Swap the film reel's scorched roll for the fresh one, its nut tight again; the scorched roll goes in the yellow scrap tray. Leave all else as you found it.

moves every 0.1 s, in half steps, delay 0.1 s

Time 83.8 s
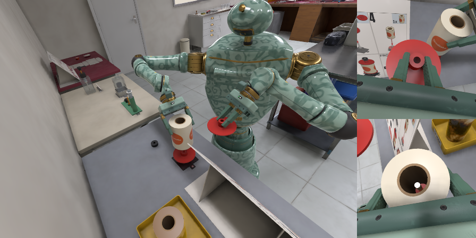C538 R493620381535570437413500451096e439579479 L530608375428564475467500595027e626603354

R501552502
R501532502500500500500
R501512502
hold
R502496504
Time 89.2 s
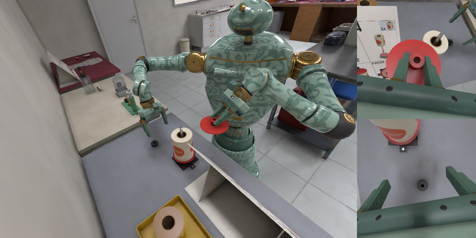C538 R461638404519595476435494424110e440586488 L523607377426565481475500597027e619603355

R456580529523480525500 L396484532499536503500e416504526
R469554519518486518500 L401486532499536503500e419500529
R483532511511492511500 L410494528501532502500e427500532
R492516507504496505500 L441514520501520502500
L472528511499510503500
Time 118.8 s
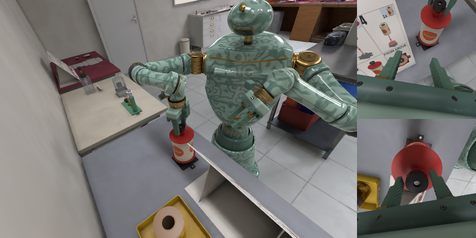C538 R491623384500600500547500588052e445576440 L540608374429570494503512599056e640603354

R503498501500384500500e502474504
R503498501500384500500
R500498500498384501500
R500498500498384501500
R501498502500384500500
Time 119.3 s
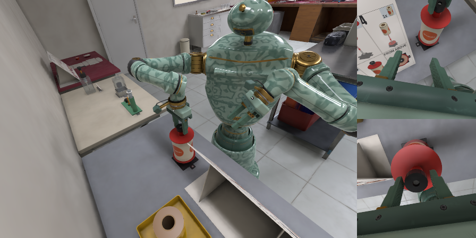C538 R491623384499600500432500573052e445570441 L540608374429570494503512599056e640603354

R501498502500384500500
R500498500500386500500
R500498500500386500500
R501500502500384500500
R501500502499384498500
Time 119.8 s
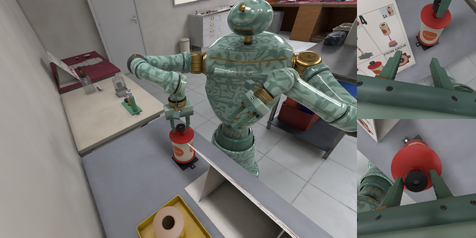C538 R491622384499600500404499470052e446567441 L540608374429570494503512599056e640603354

R501498502499384498500
R500498500500386500500
R500498500500384500500e505482502
R501498502500384500500
R501498502500384500500
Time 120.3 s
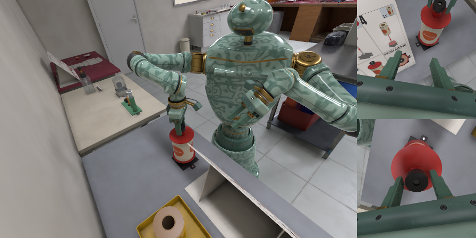C538 R491622384500600500485500401052e446563442 L540608374429570494503512599056e640603354

R500500500500392500500
R500500500500434500500
hold
R501498502500498500500
hold
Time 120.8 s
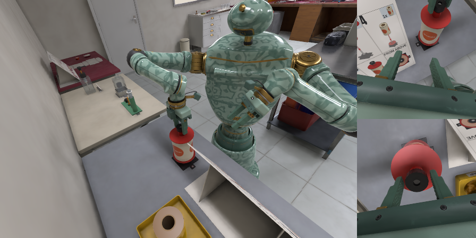C538 R490622384499600500556500417052e447561442 L540608374429570494503512599056e640603354

R501500502500500500460
R501500502500500500460
R501500502500500500461
hold
R500500500500510500500
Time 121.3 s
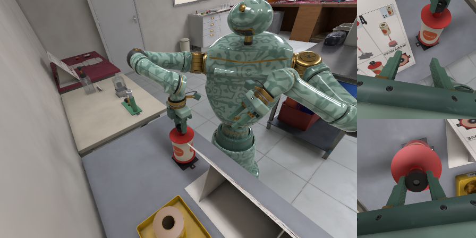C538 R491622384499600500556500417038e447561442 L540608374429570494503512599056e640603354

R500500500500550500500
R501500502500594500500
R501500502500612500500
R500500500500614500500
R500500500500616500500e497506499
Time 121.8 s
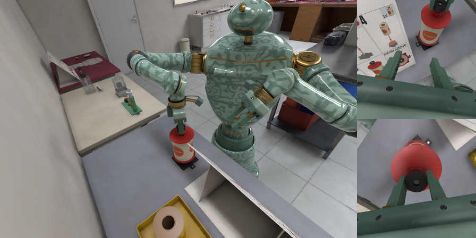C538 R491622384500600500500500400038e446563442 L540608374429570494503512599056e640603354

R501500502500616500500
R501500502500616500500
R498500501500616500500
R500500500501618502500
R501500502501616502500
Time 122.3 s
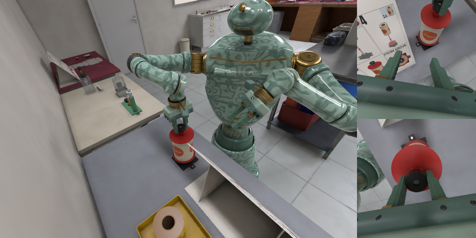C538 R491622384500600500410500457038e446566442 L540608374429570494503512599056e640603354

R499500503501616502500
R499500503500616500500
R501500502503616501500
R500500500503614501500e501508493
R500500500502616499500
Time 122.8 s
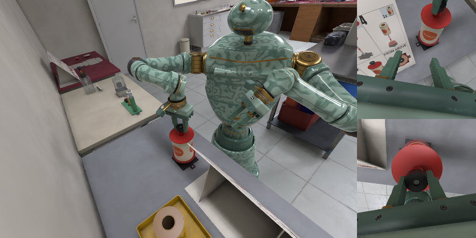C538 R491623384500600499416500554038e445571441 L540608374429570494503512599056e640603354

R499500503502616499500
R499500503500616500500
R501500502502616499500
R501500502502616499500
R501500502502616499500
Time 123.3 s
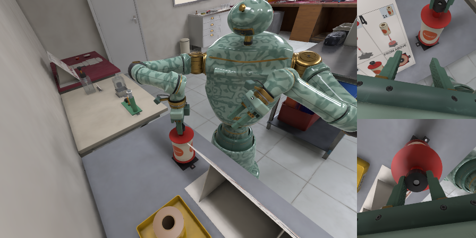C538 R491623384500600499512501599038e445575440 L540608374429570494503512599056e640603354

R500500500502614499500e499510498
R500500500502606499500
R501500502500566500500
R501500502500522500500
hold
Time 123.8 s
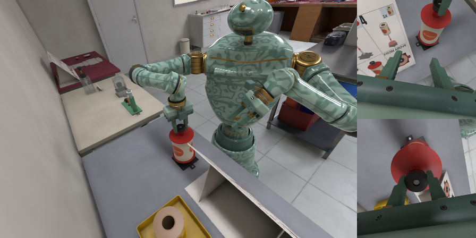C538 R491623384500600500591500541038e445578439 L540608374429570494503512599056e640603354

hold
R501500502500500500514
hold
hold
R500500500
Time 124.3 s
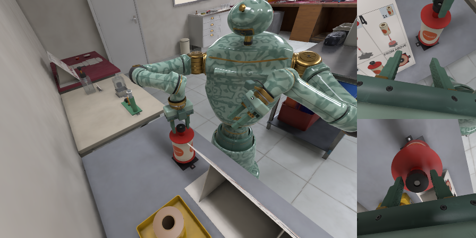C538 R491623384499600500593501536052e445579440 L540608374429570494503512599056e640603354

R500500500500492500500
R500498500500450500500
R501498502500406500500
R501498502500388500500
R501498502500384500500
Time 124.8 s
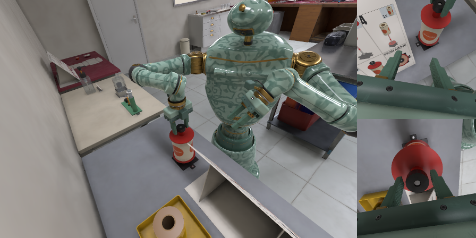C538 R491623384500600500580500560052e445577440 L540608374429570494503512599056e640603354

R501500502500384500500
R501500502500384500500
R500498500500384500500
R502498499500384500500
R502498499497386499500
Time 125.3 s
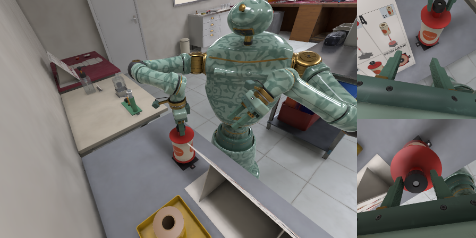C538 R491623384499600500481499598052e445573440 L540608374429570494503512599056e640603354

R501498502499384498500
R499498503500384500500
R501498502498384501500e503478503
R503498501498384501500
R501498502500384500500
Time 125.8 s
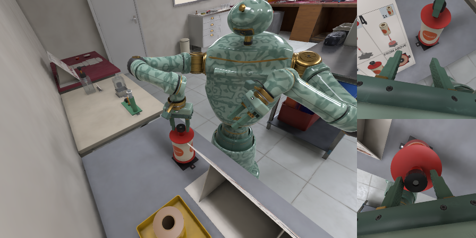C538 R491623384500600500403500526052e445568441 L540608374429570494503512599056e640603354

R500498500500384500500
R500500500500384500500
R500500500500384500500
R501498502499384498500
R501498502499384498500
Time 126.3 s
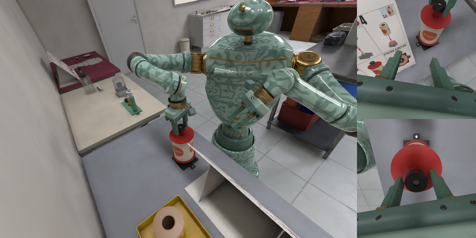C538 R491623384499600500435500424052e446565441 L540608374429570494503512599056e640603354

R500498500500386500500
R501498502500386500500
R501498502500392500500e503484503
R500500500498434501500
R500500500500478500500
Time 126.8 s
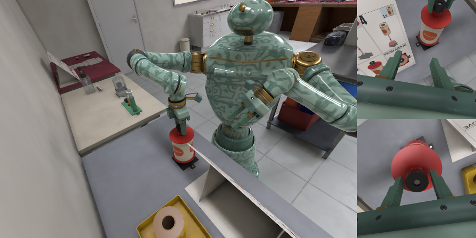C538 R491623384500600500539500408052e447561442 L540608374429570494503512599056e640603354

R501500502
hold
hold
hold
R500498500500502500460
R500498500500500500460
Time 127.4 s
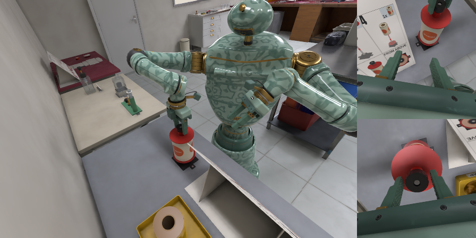C538 R491623384500600500557500417052e447561442 L540608375429570494503512599056e640603354

R501500502500500500464
hold
R501500502500526500500
R500500500500570500500
R500500500500600500500
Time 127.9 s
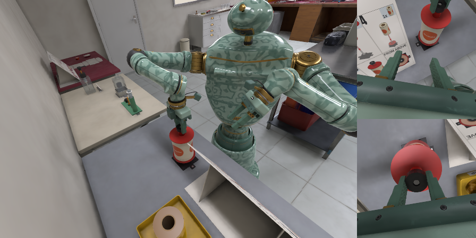C538 R491623384500600500554500416036e447561442 L540608374429570494503512599056e640603354

R501500502500608500500
R501500502500608500500
R500500500500610500500
R500500500500610500500
R499500503500610500500e498506501
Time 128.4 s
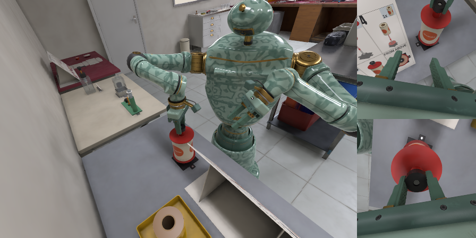C538 R491623384500600500462500408036e446565441 L540608374429570494503512599056e640603354

R499500503501608502500
R501500502503610501500
R501500502503610501500
R501500502500610500500
R499500503502610499500
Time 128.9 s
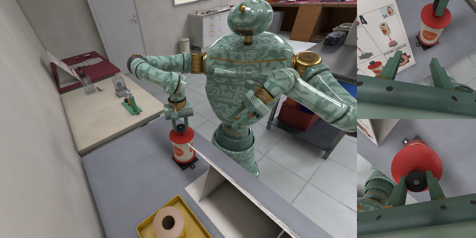C538 R491623384500600499400500499036e445568441 L540608374429570494503512599056e640603354

R500500500502610499500
R501500502502610499500
R501500502502610499500
R501500502502610499500
R501500502502608499500e499510498
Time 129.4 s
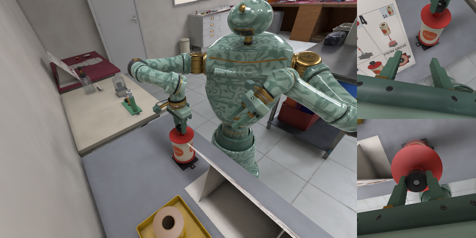C538 R491623384500600499451500587036e445572441 L540608374429570494503512599056e640603354

R501500502502608499500
R501500502502610499500
R500500500500598500500
R498500501500576500500
R498500501500564500500
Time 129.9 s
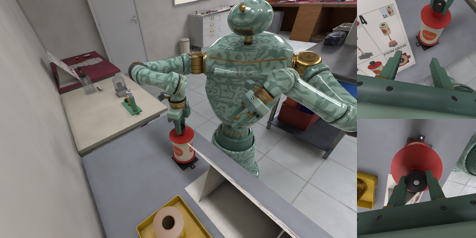C538 R491623384499600500547500588036e445576440 L540608374429570494503512599056e640603354

R498500501500560500500
R498500501499548498500
R500500500499526498500
hold
hold
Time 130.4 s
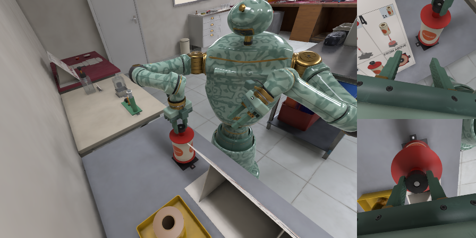C538 R491623385500600500579500561038e445578440 L540608375429570494503512599056e640603354

R500500500500524500500
R500500500500540500500
R500500500500530500500
hold
hold
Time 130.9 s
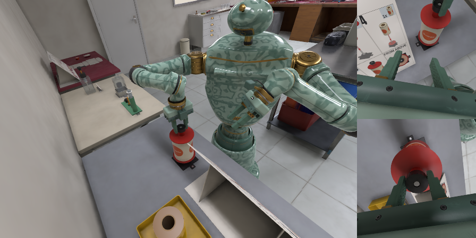C538 R491623385500600500589500546039e445579440 L540608375429570494503512599056e640603354

R499500498500524500500
R499500498500540500500
R499500498500528500500
R498500501500510500500
hold
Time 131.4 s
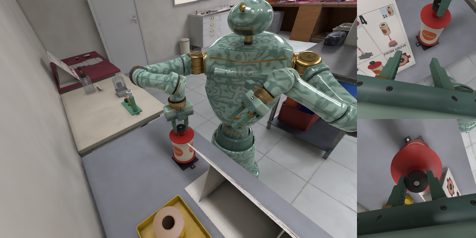C538 R491623384500600500596500529039e445580439 L540608375429570494503512599056e640603354

hold
R500500500500502500514
hold
hold
hold
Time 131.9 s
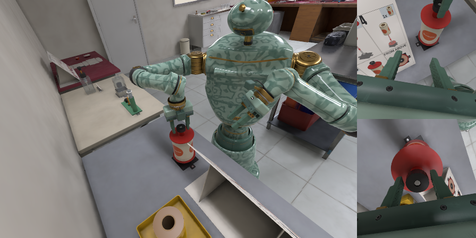C538 R491623384500600500596500528052e445580439 L540608374429570494503512599056e640603354

R501498502501492502500
R501498502498452501500
R501498502498410501500e500478504
R501498502500390500500
R500498500500388500500
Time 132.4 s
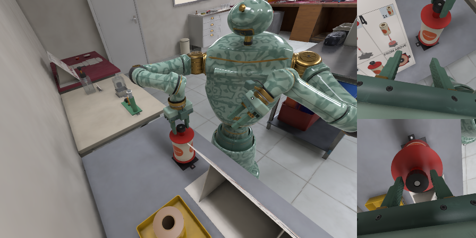C538 R491623384499600500580501560052e444578440 L540608374429570494503512599056e640603354

R500500500500388500500
R501498502500394500500
R501498502500436500500
hold
R500500500500498500500
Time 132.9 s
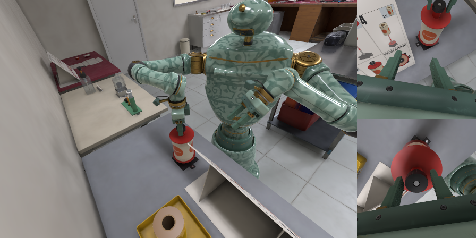C538 R491623384500600500501500600052e445574440 L540608374429570494503512599056e640603354

hold
hold
R501498502500500500460
R501498502500500500460
R501498502500500500462
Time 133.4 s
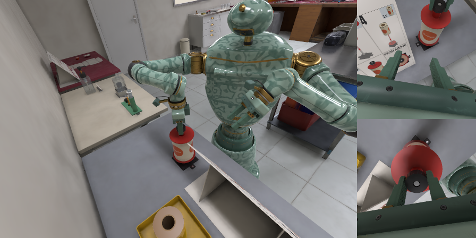C538 R491623384500600500498500600038e445574440 L540608374429570494503512599056e640603354

hold
R501500502500504500500
R501500502500520500500
R501500502500534500500
R500500500500530500500
hold
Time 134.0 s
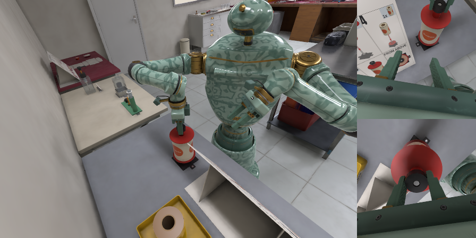C538 R491623384500600500509500600038e445574440 L540608374429570494503512599056e640603354

hold
R498500501500506500528
hold
hold
hold
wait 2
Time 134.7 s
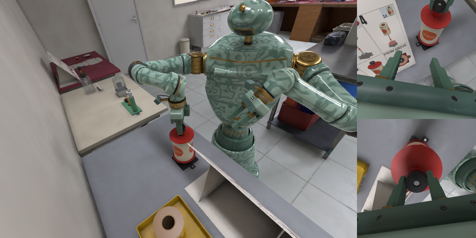C538 R491623384500600500514500599038e445575440 L540608374429570494503512599056e640603354

hold
R503498501
R503494501
R501476502
R496454502499496503500
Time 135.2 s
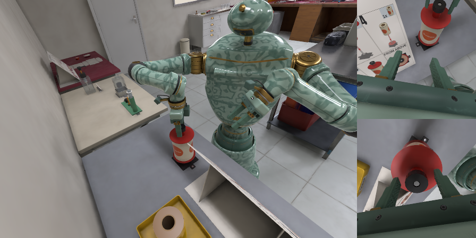C538 R491623384500600500516500599066e445575440 L540608374429570494503512599056e640603354

R477442503494480511500
R454444504487460521500
R433464506480444530500
R421488507476434536500
R416496506476430536500
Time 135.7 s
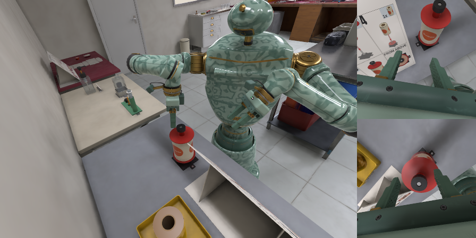C538 R481610385487598488487510599066e443567448 L540608374429570494503512599056e640603354

R418496506477430538500
R422494504475430538500
R422494504475428538500
R424494505475428538500
R431494505476434536500
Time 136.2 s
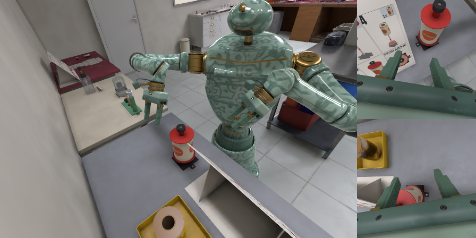C538 R458609386474584452424513563066e439575476 L540608374429570494503512599056e640603354

R446494505481450527500
R463494504486466519500
R482496503491482510500
hold
hold
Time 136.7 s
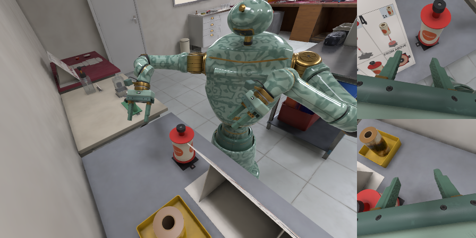C538 R445608387482569430403499524066e442583496 L540608375429570494503512599056e640603354

hold
hold
hold
hold
hold
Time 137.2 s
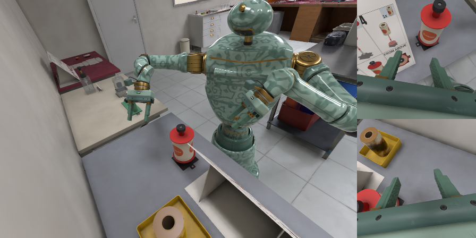C538 R445608387482569430403499525066e442584496 L540608375429570494503512599056e640603354

hold
hold
hold
hold
hold
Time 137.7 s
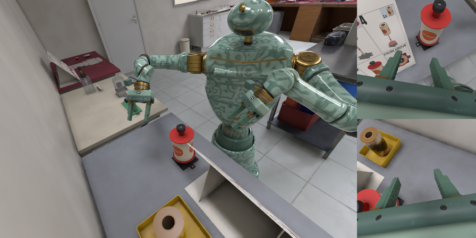C538 R445608387482569430403499525066e442584496 L540608375429570494503512599056e640603354

done
